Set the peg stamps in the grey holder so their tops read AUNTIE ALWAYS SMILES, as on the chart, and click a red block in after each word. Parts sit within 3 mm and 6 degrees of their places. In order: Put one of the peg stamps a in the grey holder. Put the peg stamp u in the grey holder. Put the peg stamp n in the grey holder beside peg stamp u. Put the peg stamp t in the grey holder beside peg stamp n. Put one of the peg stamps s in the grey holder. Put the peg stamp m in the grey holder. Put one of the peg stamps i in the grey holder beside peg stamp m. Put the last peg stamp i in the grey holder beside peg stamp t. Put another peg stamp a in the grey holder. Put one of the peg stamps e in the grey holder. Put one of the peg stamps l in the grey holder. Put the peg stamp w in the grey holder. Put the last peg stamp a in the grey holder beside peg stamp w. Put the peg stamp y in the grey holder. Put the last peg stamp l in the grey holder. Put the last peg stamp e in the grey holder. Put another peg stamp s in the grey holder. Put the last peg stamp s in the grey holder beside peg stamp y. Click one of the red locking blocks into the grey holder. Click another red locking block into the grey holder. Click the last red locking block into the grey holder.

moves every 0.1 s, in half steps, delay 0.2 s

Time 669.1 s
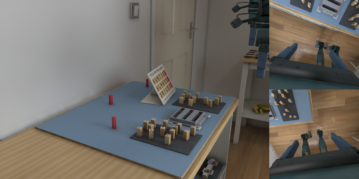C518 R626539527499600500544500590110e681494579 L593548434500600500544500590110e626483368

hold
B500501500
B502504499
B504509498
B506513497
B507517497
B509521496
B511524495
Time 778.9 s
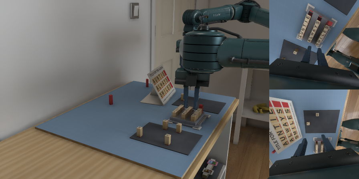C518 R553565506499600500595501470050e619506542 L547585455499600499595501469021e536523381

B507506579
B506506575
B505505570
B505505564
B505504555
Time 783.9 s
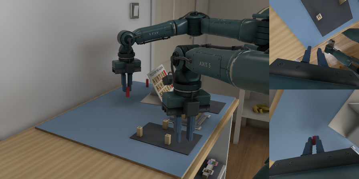C518 R494583505499600501595501532012e567518525 L532585400499600499598501518021e558523330

R631506458500562498500
R633510458500562498500
R625510461498560498500
R610510466498554498500
R581508475500538498500e548514507
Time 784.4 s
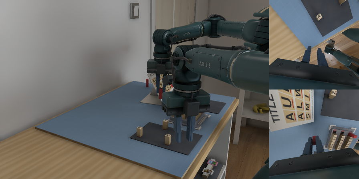C518 R529583493498600501597502476012e591523537 L532585400499600499598501518021e558523330

R550506485500524498500e528514501
R521502492
R506500499
hold
hold
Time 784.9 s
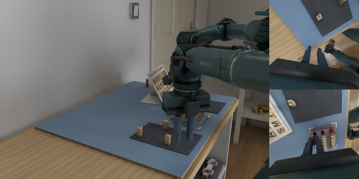C518 R547584487499600500585502447012e602526539 L532585400499600499598501518021e558522330

hold
R500514500
R500526500
R500530502
R500530500
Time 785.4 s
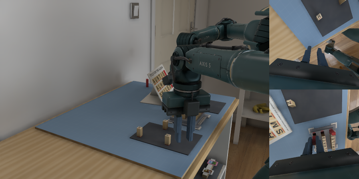C518 R547586487499600501585501448012e602526539 L532585400499600499598501518021e558522330

R500526500
R500522500
R500516500
R500512500
R500510500
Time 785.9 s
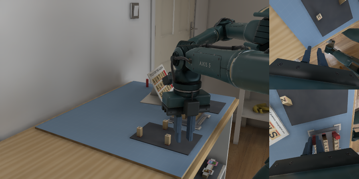C518 R547593487499600501585501448012e601526539 L532585400499600499598501518021e558522330

R500512500
R500518500
R500522500
hold
hold
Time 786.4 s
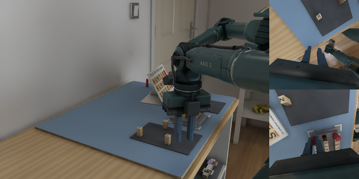C518 R547594487499600501585502448012e601525539 L532584400499600499598501518021e558522330

R500514500
R500506500
R500502500
R500500498
R500498498
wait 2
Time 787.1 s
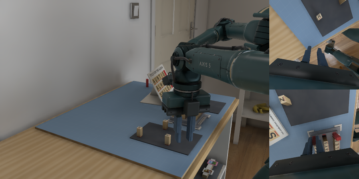C518 R547594487499600501585502448012e601526539 L532585400499600499598501518021e558523330

R500498500500502500510
R500500500500500500509
R498500500500500500500
hold
R500498500
R502490500
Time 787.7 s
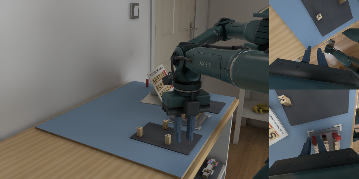C518 R547594487499600501585502448021e601525539 L532585400499600499598501518021e558522330

R500480500
R500466500
R498458504500508500500
R494452515500520500500
R486452533500542500500
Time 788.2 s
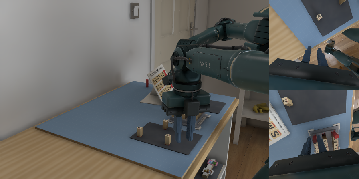C518 R547590487499600501585502447021e602526539 L532585400499600499598501518021e558522330

R478452552500568500500e520514500
R473450565500590500500
R470450573500602500500
R468452577500604498500
R467452579500606500500
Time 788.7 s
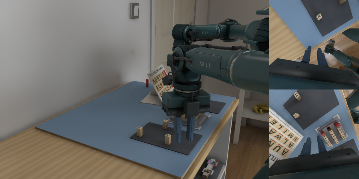C518 R543577497498600501551501414021e606528539 L532585400499600499598501518021e558523330

R468452577500604500500e494502499
R470450577502606500500e484502498
R468452575502604500500
R468454577502606500500
R470462577500604500500
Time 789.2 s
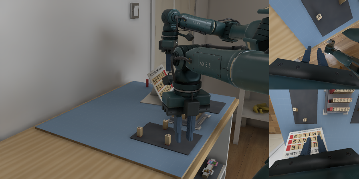C518 R536563518499600500458499409021e606528539 L532585400499600499598501518021e558523330

R470474577500604500500
R468490577502604500500
R468506577502604500500
R468522577502606500500
R469538579502606500500
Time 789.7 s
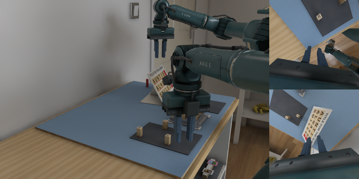C518 R528555539499600500401499483021e600524539 L532585400499600499598501518021e558523330

R469550579502606500500
R470556577500604500500
R470558575502602500500
R470558573502598500500
R475558562502580500500e444492478 Le498500500
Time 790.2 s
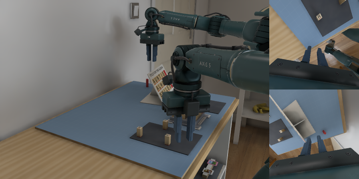C518 R520565559500600499431500572021e591521537 L532585400499600499598501518021e558523330

R483556542502554500500
R491556525502532500500
R497554510
R498544504502502502500
R500530500
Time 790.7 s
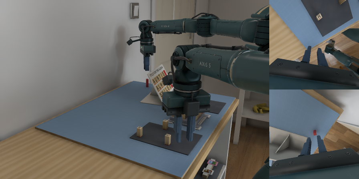C518 R515580573500600499487501599021e578521532 L532585400499600499598501518021e558523330

R500516500
hold
hold
hold
R500512500500502500500
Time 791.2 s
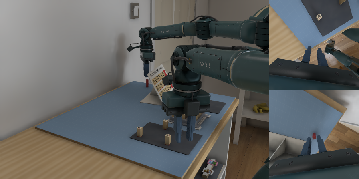C518 R515587573499600500488500599021e577523532 L532585400499600499598501518021e558523330

R500526498500504500500
R500538498
R500540500500502500500
R500528500
R500514500500500500479
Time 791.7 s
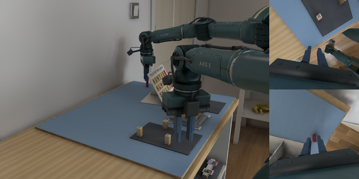C518 R515593573499600500490500599021e577524531 L532585400499600499598501518021e558523330

hold
hold
hold
R500498500
R500488500
R500474500
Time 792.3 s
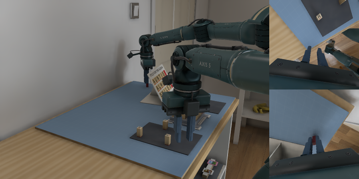C518 R515596573499600500490500599012e575526531 L532585400499600499598501518021e558523330

R498450500
R500428498500498500500
R505414488500486500500
R511410475500470500500
R519408456500444498500
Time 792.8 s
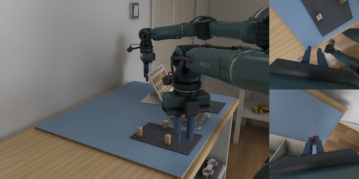C518 R515586573499600500489500599012e578523532 L532585400499600499598501518021e558523330

R529408437500418498500
R534408423500402500500
R537408417498396500500
R537412417498394498500
R537420419498396498500
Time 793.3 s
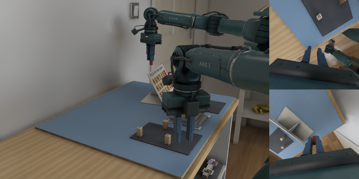C518 R520561560498600501437498578012e592520537 L532585400499600499598501518021e558523330

R529446435500418498500
R521472452498438498500
R516488462498448498500
R516490464498454498500
R521494454500444500500
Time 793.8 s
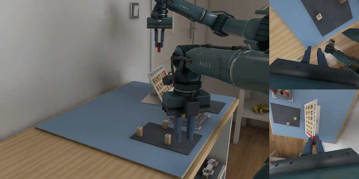C518 R528544542499600501400499509012e597521538 L532585400499600499598501518021e558523330

R529508437500420500500
R536528425500402498500
R537548419498396498500
R539564418498394498500
R539572418498394500500
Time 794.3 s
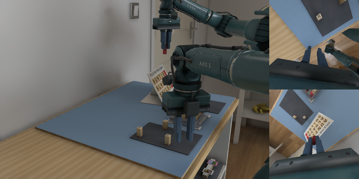C518 R535545528499600501415500448012e602522539 L532585400499600499598501518021e558523330

R539574418498394500500e536476502 Le498500500
R539574418498394500500e524476499
R539574416498394500500
R537574417498396500500
R537572419498396498500
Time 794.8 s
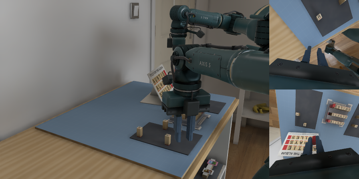C518 R544563506499600502496502400012e611520539 L532585400499600499598501518021e558523330

R536568425498402498500
R531558435498416500500
R523540454498442502500
R513522473500466500500
R505510488500486500500
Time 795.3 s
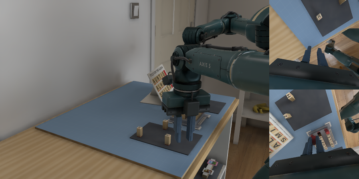C518 R553582486499600501576501435012e606519539 L532585400499600499598501518021e558523330

hold
hold
R500498502
R500504502
R500518502
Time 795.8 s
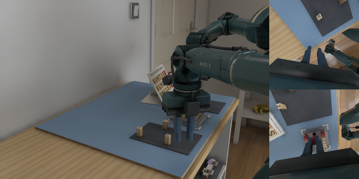C518 R555585482499600501585501447012e603520539 L532585400499600499598501518021e558523330

R500528500
R498528500
R500526500
R500524500
R500520500
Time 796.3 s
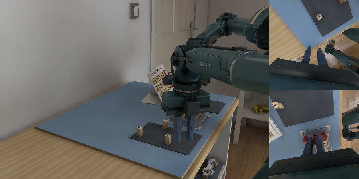C518 R555590482499600501585501447012e602520539 L532585400499600499598501518021e558523330

R500514500
R500510500
R500510500
R500514500
R500520500
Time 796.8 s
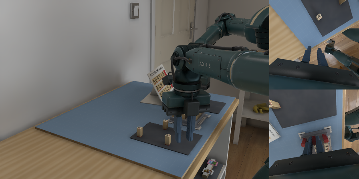C518 R555594482499600501585502447012e601520539 L532585400499600499598501518021e558523330

R500522500
hold
R500518500
R500510500
R500504500
R500500500
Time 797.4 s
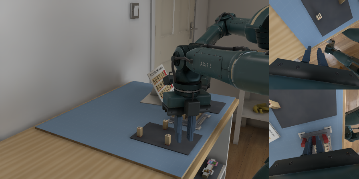C518 R555594482498600501585502447012e601520539 L532585399499600499598501518021e558523330

R500498500
hold
hold
R500498500500500500510
R500500500500500500509
hold
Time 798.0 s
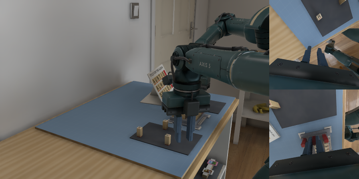C518 R555594482499600501585501447012e601520539 L532585400499600499598501518021e558523330

hold
R500496500
R500486500
R500472500
R500454500
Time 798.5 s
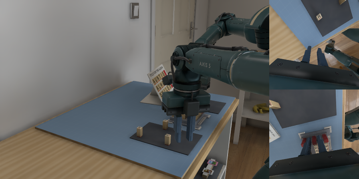C518 R555594482499600501585501447021e601520539 L532585400499600499598501518021e558523330

R497438506500500500529e518502504
R494430517e526504503
R492428535
R488432557
R485442563
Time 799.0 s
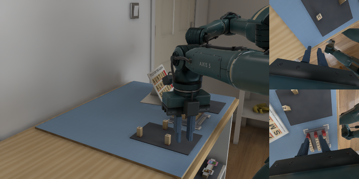C518 R554579485498600500585502447039e606520539 L532585400499600499598501518021e558523330

R488460551
R493476531
R497490514
hold
hold
